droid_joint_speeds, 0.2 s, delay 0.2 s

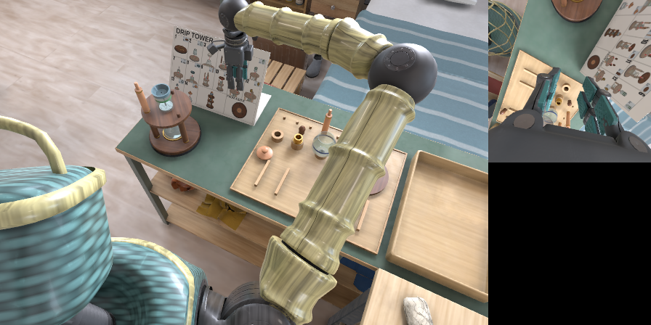R joints 119 34 59 91 115 77 -30, 813 -153 315, 0 0 -100, 98 -20 0, 43. Torso joints 687. Camera 1 -215 1065, 54 3 -84, 3 -100 -2

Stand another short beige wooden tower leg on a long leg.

[0.01, 0.31, -0.11, -0.03, -0.08, -0.01, -0.16, 0.59, 0.000]
